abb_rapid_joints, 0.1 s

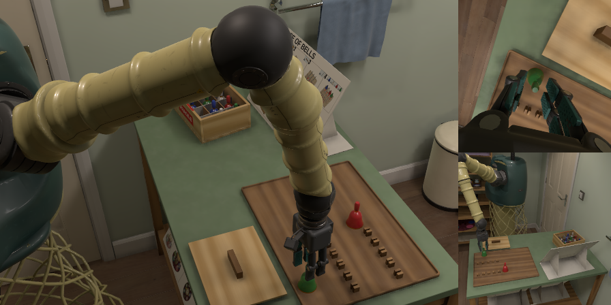R joints 144 48 -19 115 -68 -24 33, 505 -589 89, 0 0 -100, 25 97 0, 39. Torso joints 736. Base. Camera -190 -1130 1125, 51 59 -62, 74 -67 -4
MoveAbsJ [143.7,48.5,-19.2,115.4,-67.6,-24.3,32.9], vmax, fine, tool0;
g_MoveTo 39.1;
Set_torso [736.1];
Set_base [0.0,0.0,0.0];

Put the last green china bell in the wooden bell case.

MoveAbsJ [141.9,48.2,-18.8,115.1,-68.2,-22.7,33.7], vmax, fine, tool0;
Set_base [0.0,0.1,0.0];
